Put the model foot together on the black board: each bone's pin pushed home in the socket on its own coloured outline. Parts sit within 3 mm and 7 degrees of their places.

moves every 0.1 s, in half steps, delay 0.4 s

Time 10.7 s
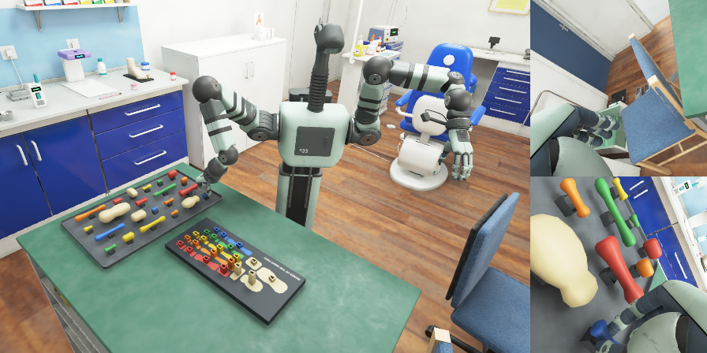C532 R450691514514598517424500565000t513530604i514549605m505537556r491534550e455585512 L642618459499600500500500600081t513510603i518411604m503411605r489410602e593565520

hold
hold
R501494502
R501488502e497498508
R502484504
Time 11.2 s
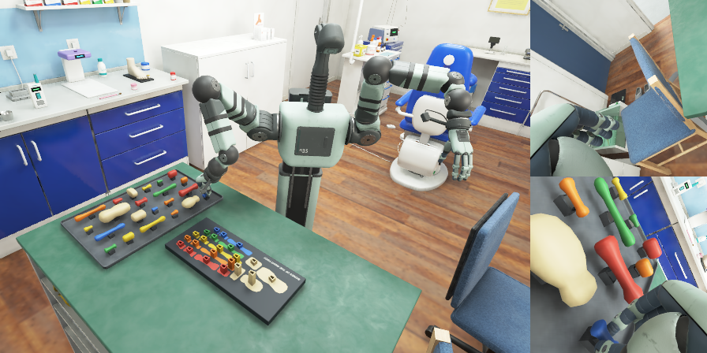C532 R450691514514598516424500565000t513530604i514549605m506537553r491535547e455585512 L642619459499600500500500600081t513510603i518411604m503411605r489410602e593565520

R503478503
R505464496500494500500
R506454489500486500500
R511456478501476502500
R515462468501468502500
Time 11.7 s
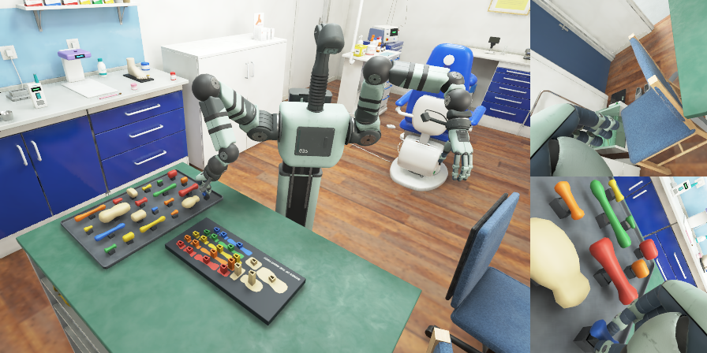C532 R450687514514598516424500565000t513530604i514549605m506537553r491535547e455583515 L642618459499600500500500600081t513510603i518411604m503411605r489410602e593565520

R520472459501464502500
R521482457501464502500
R521490455501464502500
R522492452500464500500
R522496452500464500500
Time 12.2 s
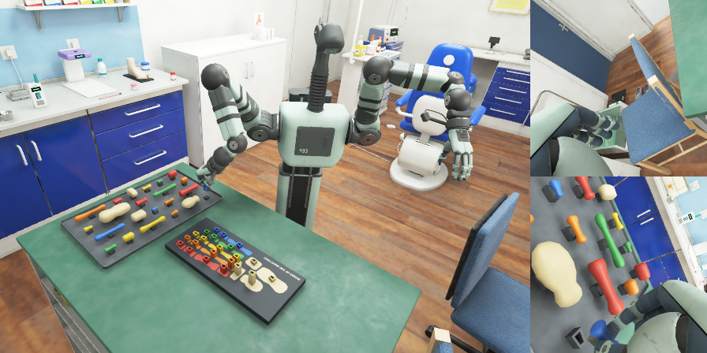C532 R453678506508598520410498543000t513530604i514549605m506537553r491535547e464576516 L642619459499600500500500600081t513510603i518411604m503411605r489410602e593565520

R520498453498464501500e527502476
R521498455499464503500e523502478
R520498453499464503500
R520500453498464501500t502508498m500501499r500501500
R522498452498464501500
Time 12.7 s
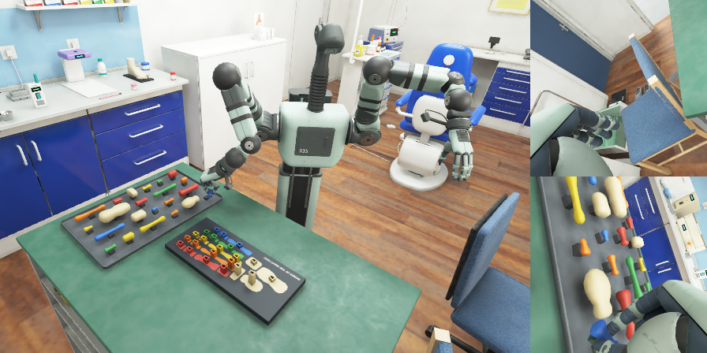C532 R458677493500598521401498511000t513530604i514549605m506537553r491535547e473574510 L642618459499600500500500600081t513510603i518411604m503411605r489410602e593565520

R522498454498464501500
R521498455498464501500
R521498455498464501500
R520500453498464501500
R520500453498464501500
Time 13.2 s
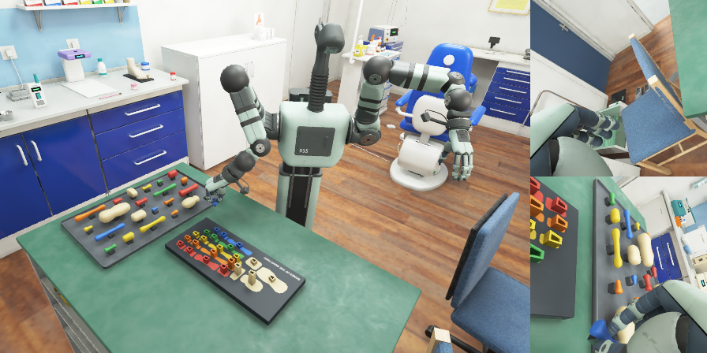C532 R463676481493598520402496481001t514530604i514549605m506538552r491536547e480574506 L642619459499600500500500600081t513510603i518411604m503411605r489410602e593565520

R519498456496464502500
R519498456496464502500
R519498456498464501500
R521502455498464501500
R518508458498466501500
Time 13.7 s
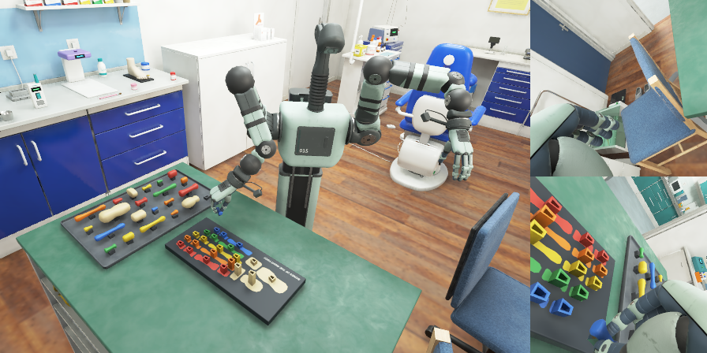C532 R468677468486598515414495449001t514530604i514549605m506538552r491536547e483574504 L642619459499600500500500600081t513510603i518411604m503411605r489410602e593565520

R513520473498478501500e490520480
R504528490498490501500e495524476
R501520497
hold
R502500504
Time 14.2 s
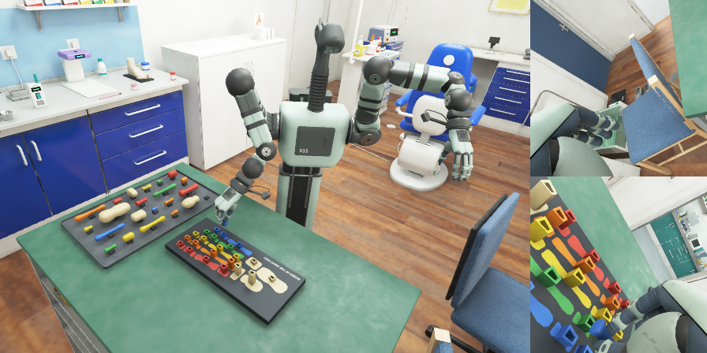C532 R473679457482598509432494427001t514530604i514549605m506538552r491536547e482577502 L642619459499600500500500600081t513510603i518411604m503411605r489410602e593565520

hold
hold
R498502501501500497500
R496504502503500497500
R497508503
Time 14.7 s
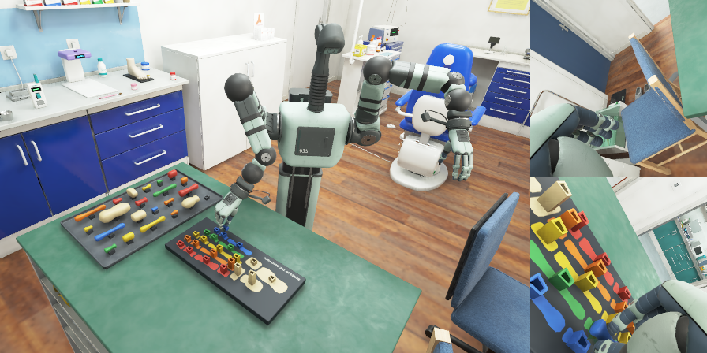C532 R473682457481598508433493426001t514530604i514549605m506538552r491536547e482579500 L642618459499600500500500600081t513510603i518411604m503411605r489410602e593565520

R500512504
R499510503
R501506502
R501504502
R501504502
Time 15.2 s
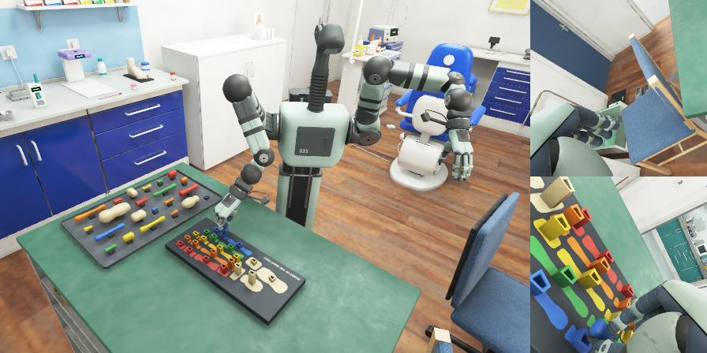C532 R472684457483598509433495426001t514530604i514549605m506538552r491536547e481580499 L642618459499600500500500600081t513510603i518411604m503411605r489410602e593565520

R499504503
R499504503
R501504502
hold
hold
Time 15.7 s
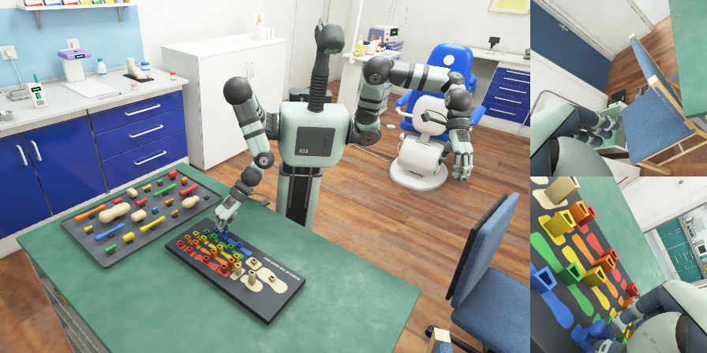C532 R472685457483598509433495426001t514530604i514549605m506538552r491536547e481581498 L642619459499600500500500600081t513510603i518411604m503411605r489410602e593565520

hold
R499502503
R499506503
R501508502
R501506502t501507498i500493498
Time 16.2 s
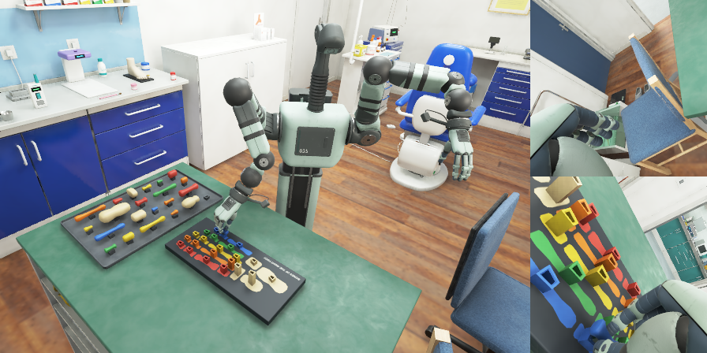C532 R472686457483598509433495426001t514530604i514549605m506538552r491536547e481581497 L642619459499600500500500600081t513510603i518411604m503411605r489410602e593565520

Rt500502499i500498499
Rt500499500i501500500
Ri501500500
Rt500499500i500501500
Rt501499500
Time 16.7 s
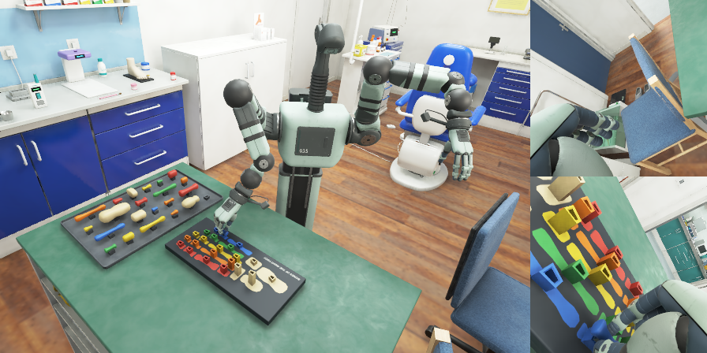C532 R472687456483598509433495426001t513530604i513549605m506538552r491536547e482582496 L642619459499600500500500600081t513510603i518411604m503411605r489410602e593565520

Rt501497500i500503500
hold
Rt500497500i500502500m500500501r500500501
Rt499498500i499501500m500499505r500499504
Rm500498506r500499504
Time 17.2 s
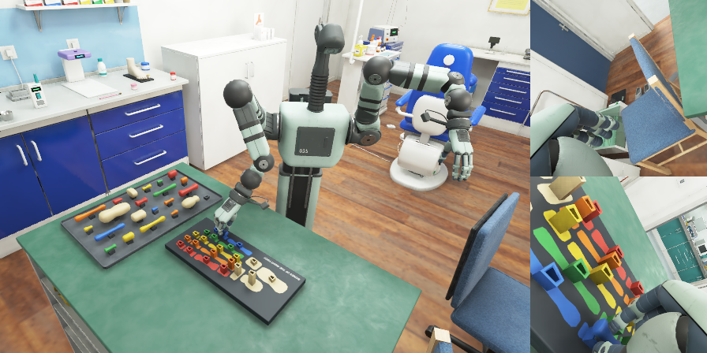C532 R472687457483598509433495426004t514528604i514552605m506538552r491536547e482582496 L642619459499600500500500600081t513510603i518411604m503411605r489410602e593565520

Rm500499506r500499504
Ri499500500m500500504r500499504
Rm500500504r500499504
Rm500500502r500499503
R501496502m500500502
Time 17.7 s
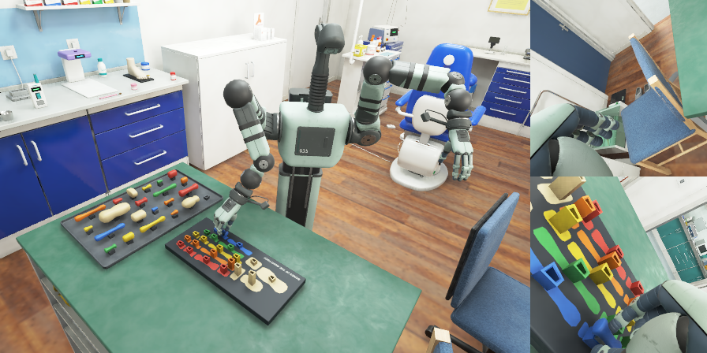C532 R472687457483598509433495426008t513525604i513554605m506536559r491535552e482582496 L642619459499600500500500600081t513510603i518411604m503411605r489410602e593565520

R501480502
R497460503t499498500i500502500
R476454503499510498500t499496500i500504500
R451458503496520495500
R434472501495528493500
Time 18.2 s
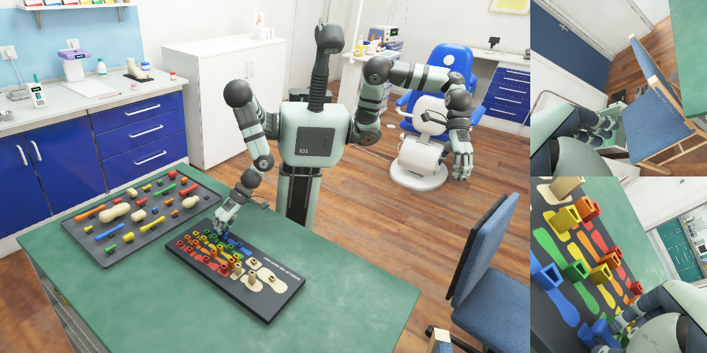C532 R472686457483598509433495426008t513525604i513554605m506536562r491534555e482581497 L642619459499600500500500600081t513510603i518411604m503411605r489410602e593565520

R425488502495534493500
R423496501493536494500
R423498501491536495500
R425498502492536497500
R426498504492534497500e465520504
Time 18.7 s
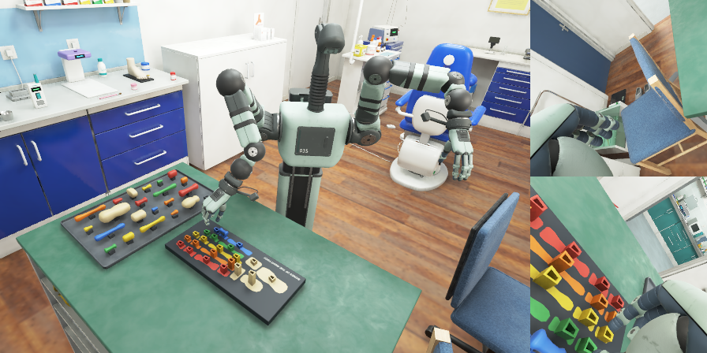C532 R460678457489599509420497440013t512521604i513558605m506536562r491534555e473578505 L642618459499600500500500600081t513510603i518411604m503411605r489410602e593565520

R426498504492534497500
R424498505492536497500
R424498503490536497500
R425498502490534497500
R428498503491534499500
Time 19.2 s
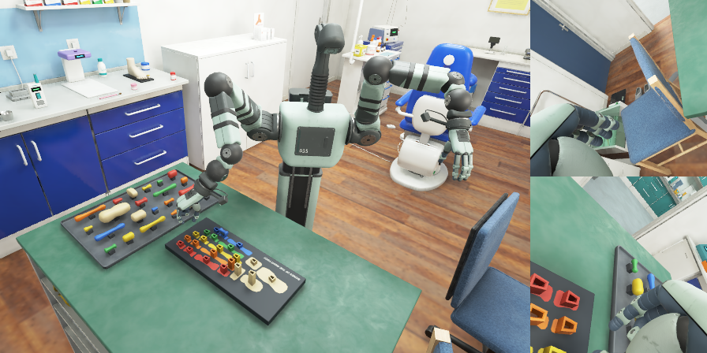C532 R440678457496600505405497469014t512521604i513558605m506536562r491534555e463582508 L642618459499600500500500600081t513510603i518411604m503411605r489410602e593565520

R426498504491536499500
R428498503489536500500
R428498503489534500500
R428498503490534502500
R427498506490534502500
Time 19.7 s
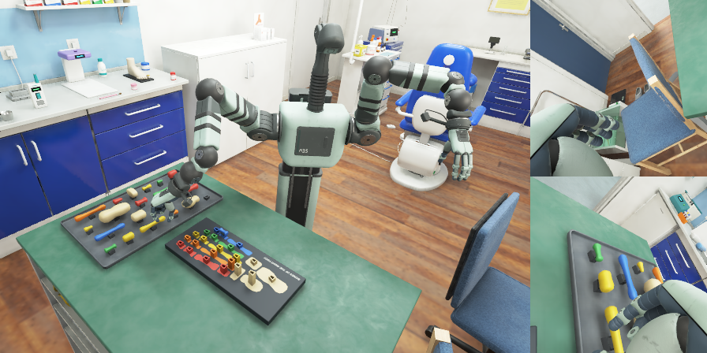C532 R420678457498600498400498502014t512521604i513558605m506536562r491534555e458587507 L642618459499600500500500600081t513510603i518411604m503411605r489410602e593565520

R429498505490534502500
R428498503491536504500
R430498503491536504500
R430500503493534503500
R432502504493534503500
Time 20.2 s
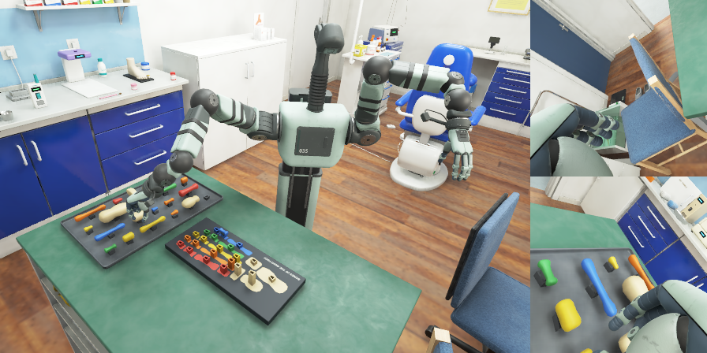C532 R398678457495599489407500537014t512521604i513558605m506536562r491534555e454596503 L642618459499600500500500600081t513510603i518411604m503411605r489410602e593565520

R439506503491530506500
R460516501493520505500
R484524502497510503500
R497516503
hold
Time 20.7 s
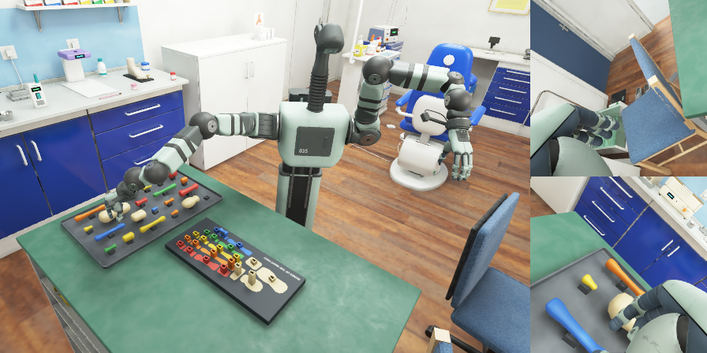C532 R381679457489598485421500562014t512521604i513558605m506536562r491534555e454614493 L642618459499600500500500600081t513510603i518411604m503411605r489410602e593565520

hold
hold
hold
hold
hold
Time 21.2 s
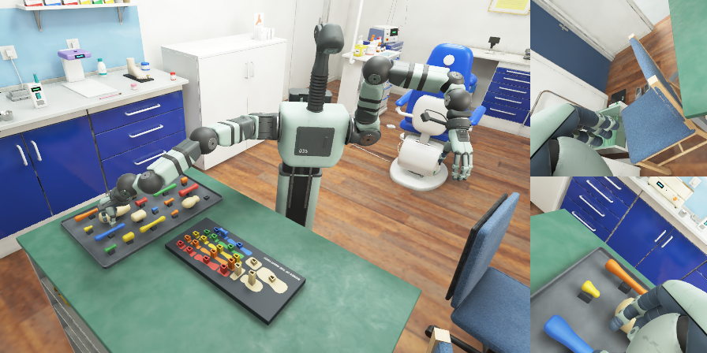C532 R378682457487598484424500565014t512521604i513558605m506536562r491534555e454621492 L642618459499600500500500600081t513510603i518411604m503411605r489410602e593565520

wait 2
R505508502
R506520500
R504528500
R504530500
R503524503
R503518503
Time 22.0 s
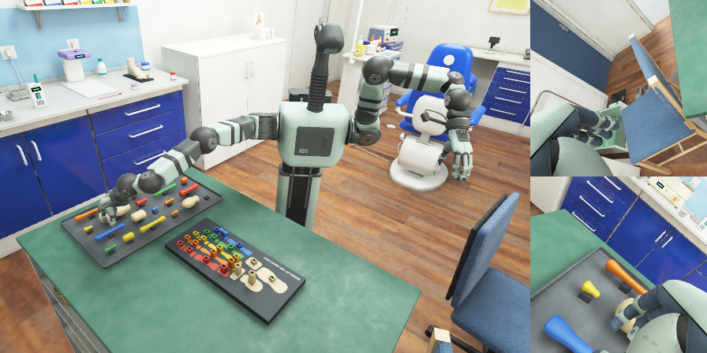C532 R378684457486598484424500565014t512521604i513558605m506536562r491534555e454622491 L642618459499600500500500600081t513510603i518411604m503411605r489410602e593565520

R503510503
hold
hold
Rt500502500i500498500
Rt500505500i500495500
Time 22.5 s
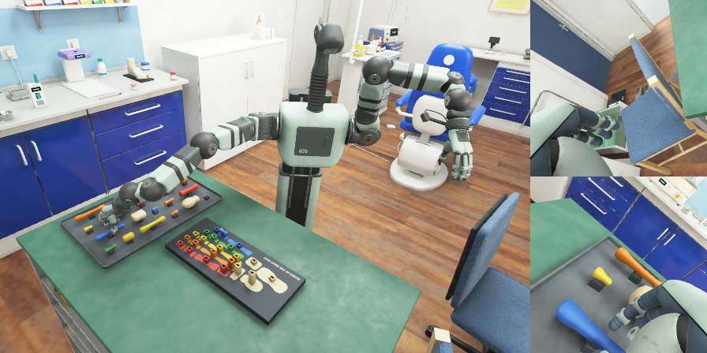C532 R378691456486598484424500565014t512521604i513558605m506536562r491534555e454626491 L642618459499600500500500600081t513510603i518411604m503411605r489410602e593565520

Ri500495500
Rt500504500i500494500
Rt500504500i500494500
Rt500504500i501494500
Rt500504500i501494500
Rt501503499i501495498
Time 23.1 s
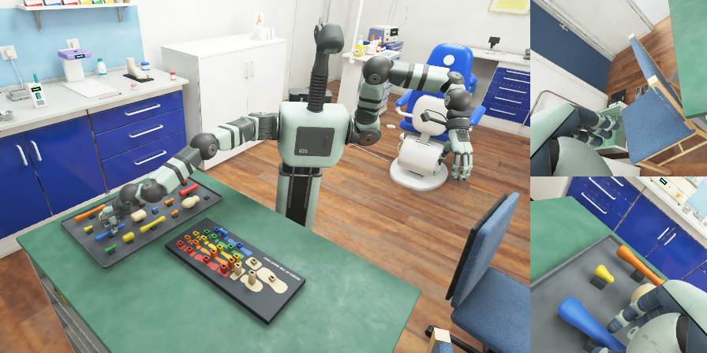C532 R378691456487598484424500565007t512525604i513553606m506536562r491534555e454626491 L642618459499600500500500600081t513510603i518411604m503411605r489410602e593565520

Rt501507498i501492497m500500498r500500498
Rt501510496i502490495m500500497
Ri502491497r500500497
Rt501511497i502490497m500500497
Rm500500497r500500498
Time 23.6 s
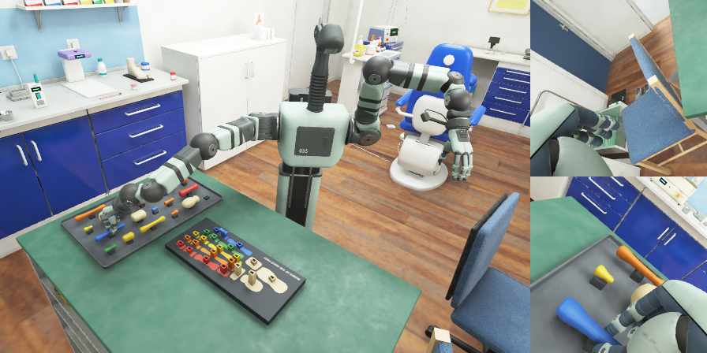C532 R378691456487598484424500565003t513527605i513549606m506536562r491534555e454626491 L642618459499600500500500600081t513510603i518411604m503411605r489410602e593565520

Ri501489496r500500498
Rm500500497r500500498
hold
R503494503m500500497r500501498
R503488503
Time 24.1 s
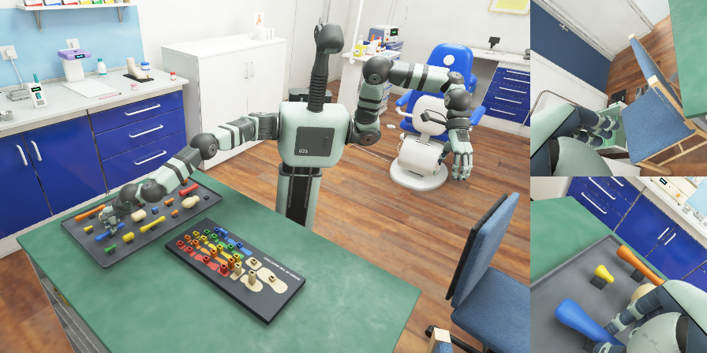C532 R378691456487598484424500565002t513528604i514549606m506537557r491534551e454626491 L642618459499600500500500600081t513510603i518411604m503411605r489410602e593565520

R503482503
R504474505m500501499r500501498
R510458504500494500500
R520442502500488500500
R543440500500478500500
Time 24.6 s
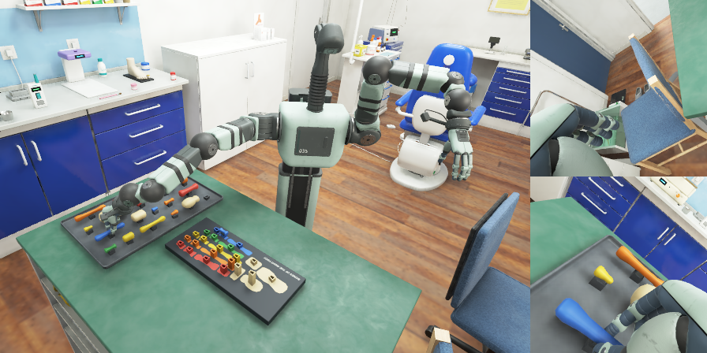C532 R378690456486598484424500565002t513528605i513548606m506537554r491535549e454625491 L642618459499600500500500600081t513510603i518411604m503411605r489410602e593565520

R566448497500470500500
R584464494500466500500
R592480493500464500500
R594490492500464500500
R594496492500464500500
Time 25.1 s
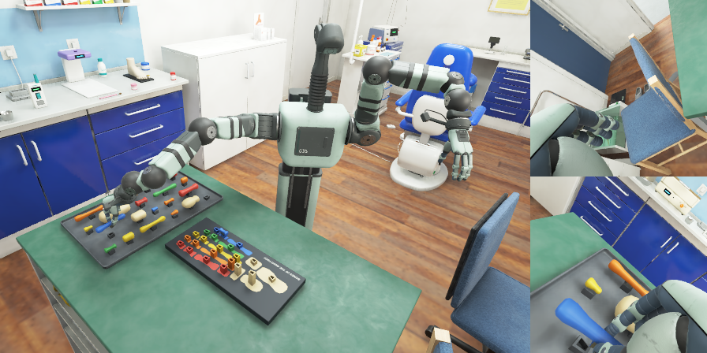C532 R385678455489598483417500555003t513528605i513548605m506538553r491536547e453605498 L642618459499600500500500600081t513510603i518411604m503411605r489410602e593565520

R596498491500462500500
R596498491500462500500
R595498494500464500500
R595498494500464500500
R594498492500464500500e507484508
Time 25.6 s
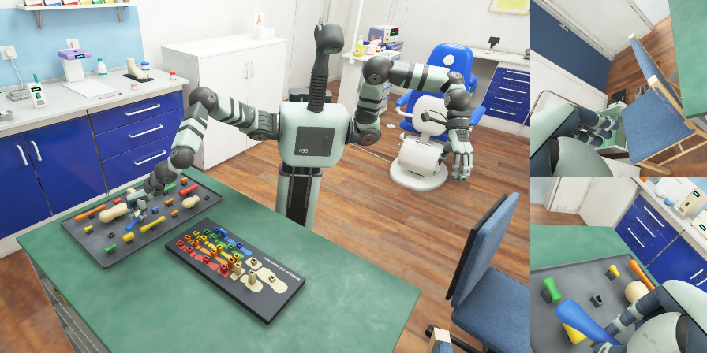C532 R409675453494598480403500525003t513528605i513548605m506538553r491536547e453590509 L642618459499600500500500600081t513510603i518411604m503411605r489410602e593565520

R593498490499464498500
R593498490499464498500
R594498492498464501500
R594498492498464501500
R594498492500464500500
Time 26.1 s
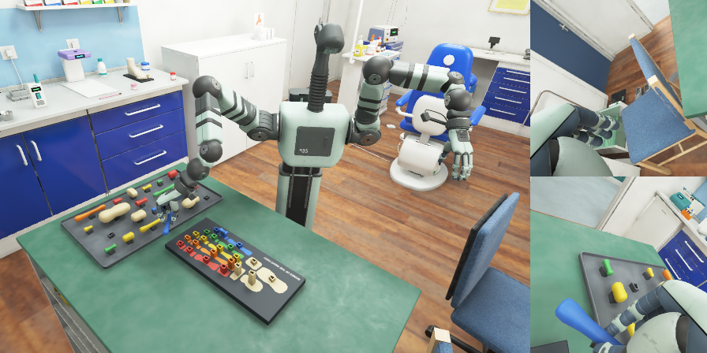C532 R434675450501598479400499491003t513528605i513548605m506538553r491536547e456584512 L642618459499600500500500600081t513510603i518411604m503411605r489410602e593565520

R594498492500464500500
R594500492499462498500
R592500493499464498500
R589500492500464500500e522498485
R581508493500466500500
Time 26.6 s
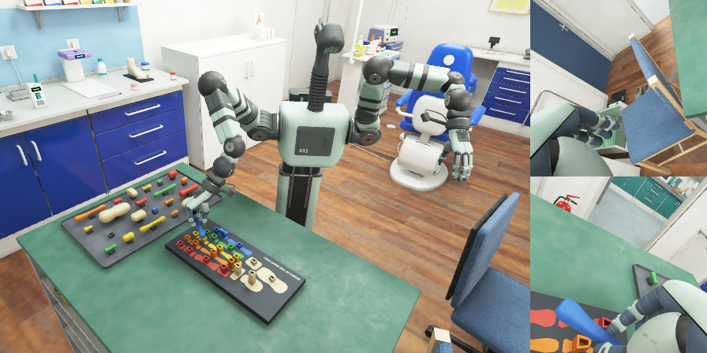C532 R459674448508598480409499459003t513528605i513548605m506538553r491536547e462580511 L642619459499600500500500600081t513510603i518411604m503411605r489410602e593565520

R567518494499472498500
R540528497499482498500
R515534500
R503524501500498500500
hold
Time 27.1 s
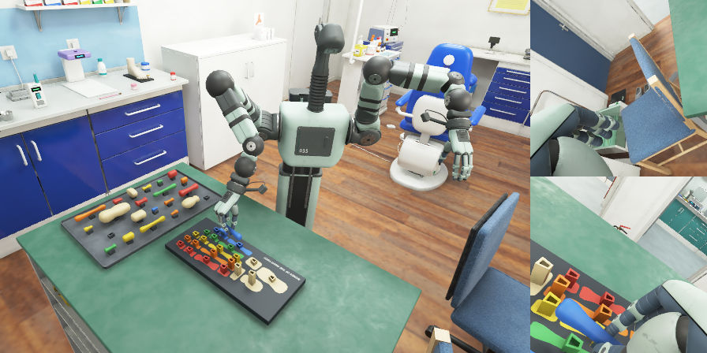C532 R482676445514598483427499432003t513528605i513548605m506538553r491536547e468580506 L642619459499600500500500600081t513510603i518411604m503411605r489410602e593565520

hold
Rt502511497i501491497
hold
hold
hold
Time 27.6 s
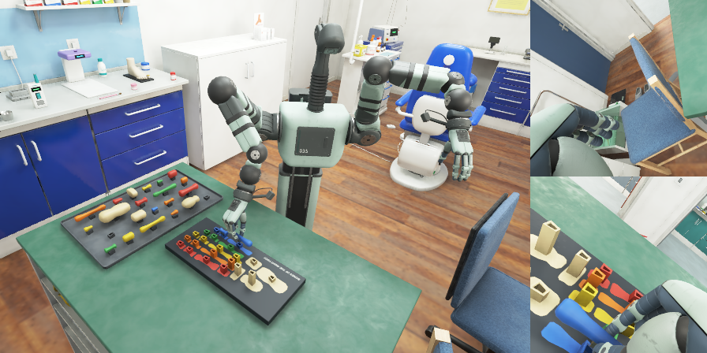C532 R486682445516597484431499428003t513528605i513548605m506538553r491536547e469582503 L642619459499600500500500600081t513510603i518411604m503411605r489410602e593565520

R498500501
hold
hold
hold
R502500504500494500500
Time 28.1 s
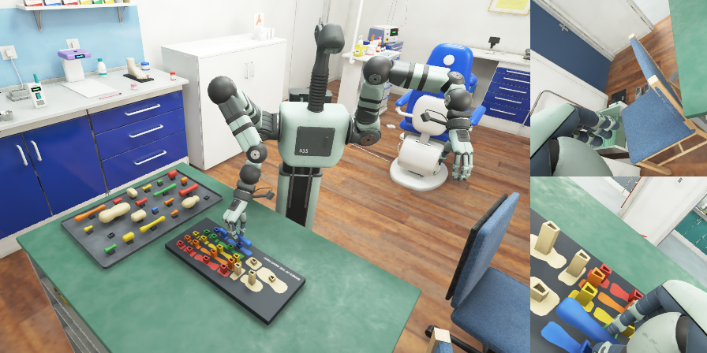C532 R486682445516597484431499428003t513528605i513549606m506538553r491536547e469582503 L642619459499600500500500600081t513510603i518411604m503411605r489410602e593565520

R502504504502488499500
R502508504
R501508502500496500500
R501508502
R501506502
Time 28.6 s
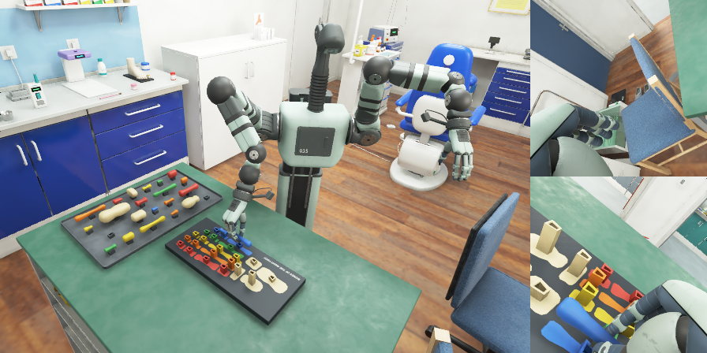C532 R486682445517598486434500425003t513528605i513549606m506538553r491536547e467583503 L642619459499600500500500600081t513510603i518411604m503411605r489410602e593565520

R501504502
R501504502
R501504502
R499504503
hold
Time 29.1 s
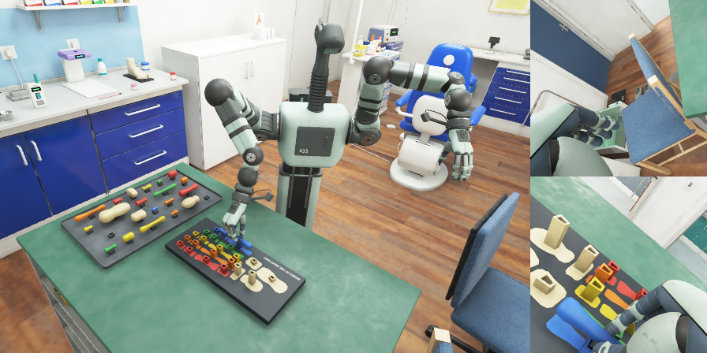C532 R486685445517598486435500424003t513528605i513549606m506538553r491536547e466584502 L642619459499600500500500600081t513510603i518411604m503411605r489410602e593565520

hold
hold
R501504502
R501508502
R501508502
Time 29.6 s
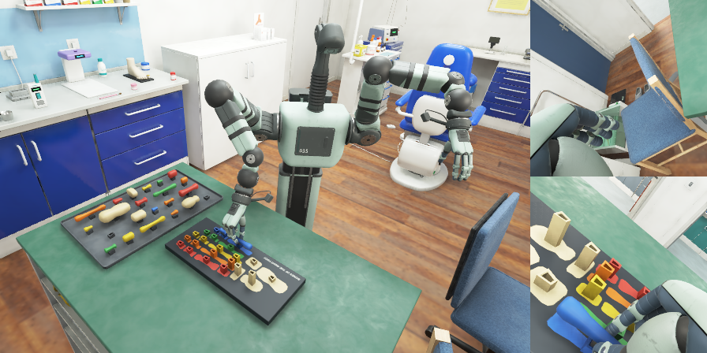C532 R486685445517598486435500424003t513528605i513549606m506538553r491536547e466585502 L642619459499600500500500600081t513510603i518411604m503411605r489410602e593565520

R501504502t501508498i501492498
Rt500503499i500497499
Rt500499500i500501500
hold
R501502502t500499500i500501500
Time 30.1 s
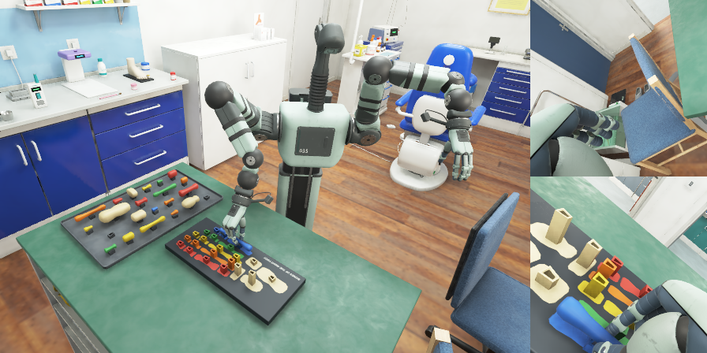C532 R486687445517598486435500424003t513528605i513549606m506538553r491536547e467586501 L642618459499600500500500600081t513510603i518411604m503411605r489410602e593565520

Rt500499500
Rt500497500i499503500
Rt500495500i499505500m500500502r500499502
Rt500497500m500498504r500499504
Rt500499500m500499506r500499504
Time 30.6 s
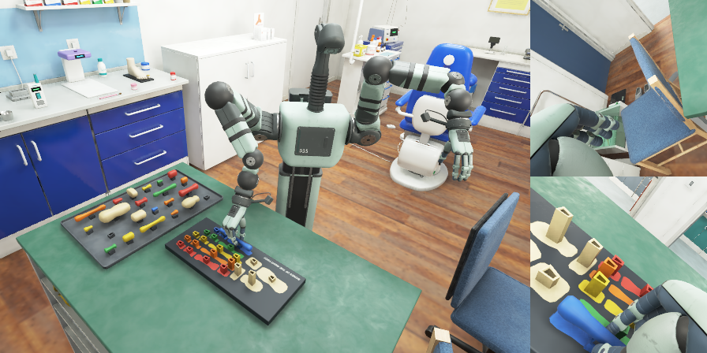C532 R486687445517598486435500424005t513526605i513550606m506538553r491536547e467586501 L642619459499600500500500600081t513510603i518411604m503411605r489410602e593565520

Rt500501500m500500503r500499505
Rm500500502r500499504
Ri500501499m499500502r500499504
Rr500500502
hold
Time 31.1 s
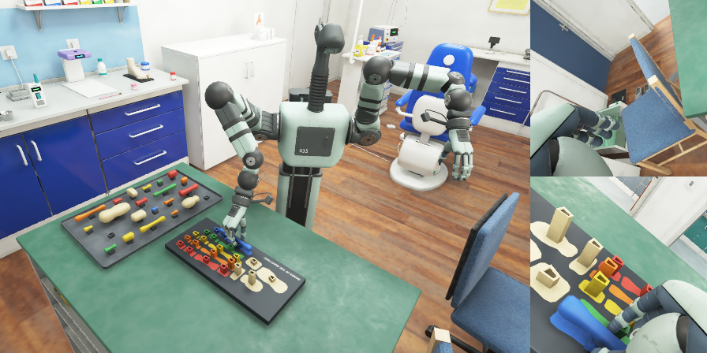C532 R486687445517598486435500424010t513523605i513554606m506536558r491534552e467586501 L642619459499600500500500600081t513510603i518411604m503411605r489410602e593565520

Rm500500502
hold
R501496502i500500501m500500502
R499478503
R494460502500502500500t500498500i500502501
R472458501499510498500i500501500
R448466500497520499500
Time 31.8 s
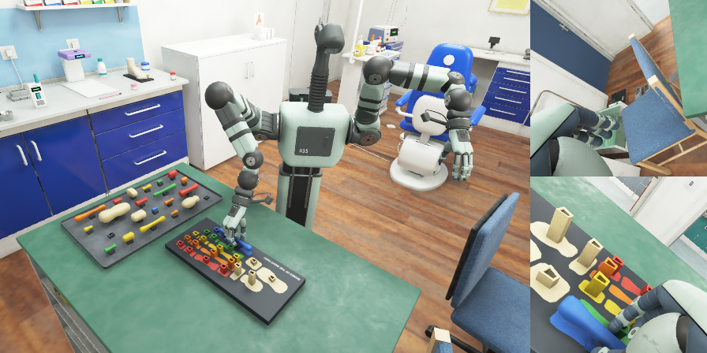C532 R486687445517598486435500424010t513524605i513555605m505536562r491534555e467586501 L642619459499600500500500600081t513510603i518411604m503411605r489410602e593565520

R430480498497530497500
R423492497497536497500e474510511
R420498496497536497500e476514505
R421500498497536497500e484512502
R422498499496536500500e487512501
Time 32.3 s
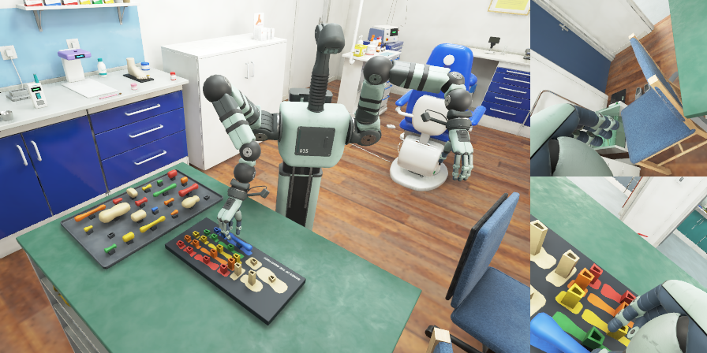C532 R478679444516597483428500430012t513522605i513556606m505536562r491534555e463582508 L642618459499600500500500600081t513510603i518411604m503411605r489410602e593565520

R424498499496536500500
R423498497496536500500
R423500497496536500500
R423500497496536500500
R424498499496536500500
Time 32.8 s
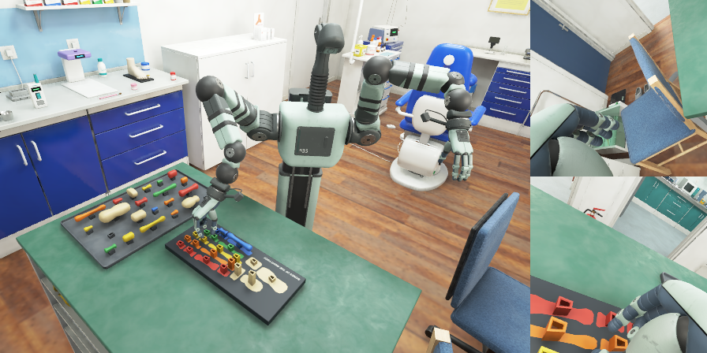C532 R457679443512596475409500458012t513522605i513556606m505536562r491534555e457586509 L642619459499600500500500600081t513510603i518411604m503411605r489410602e593565520

R424498499496536500500
R426498498494536500500
R425498496494536500500
R425498496496536502500
R424498499496536502500
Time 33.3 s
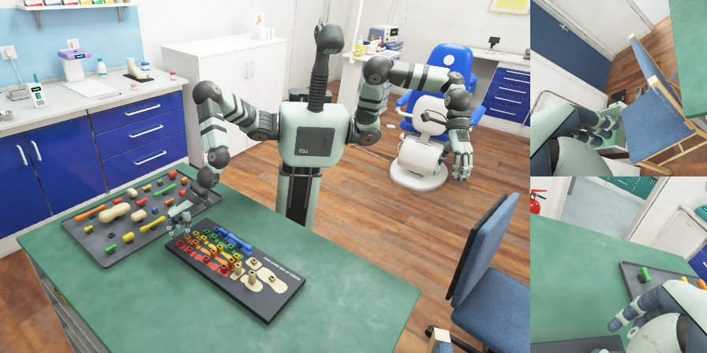C532 R434679441502595469400500494012t513522605i513556606m505536562r491534555e455589507 L642618459499600500500500600081t513510603i518411604m503411605r489410602e593565520

R426498498494536502500
R425498496494536502500
R425498496496536502500
R425498496496536502500
R428498497495536504500
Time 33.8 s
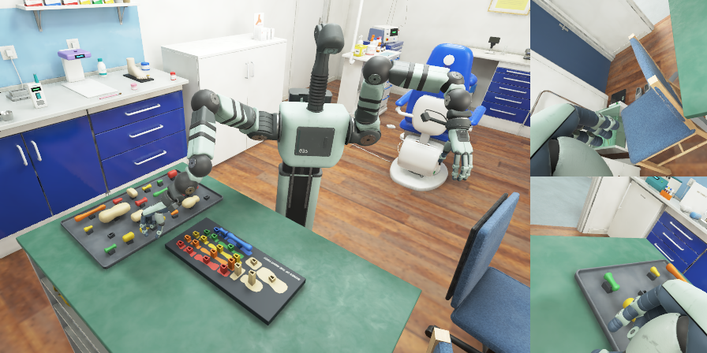C532 R413679440491593466404500527012t513522605i513556606m505536562r491534555e455596501 L642618459499600500500500600081t513510603i518411604m503411605r489410602e593565520

R432500497495534504500
R439502499497530503500
R458510498496520502500
R481520497e514566481
R494514502499502503500e506530493
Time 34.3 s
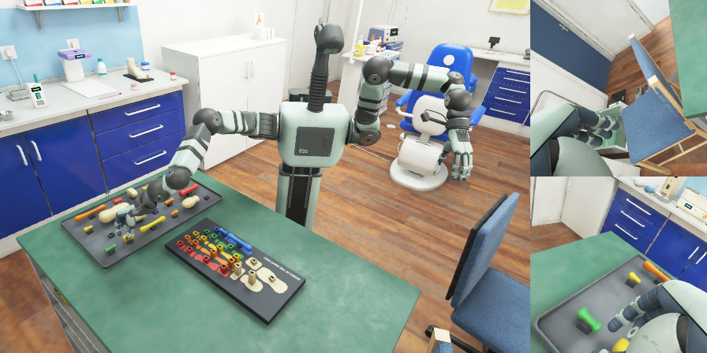C532 R392679438478592468418500557012t513522605i513556606m505536562r491534555e459612490 L642618459499600500500500600081t513510603i518411604m503411605r489410602e593565520

R500504504e505512496
hold
hold
hold
hold
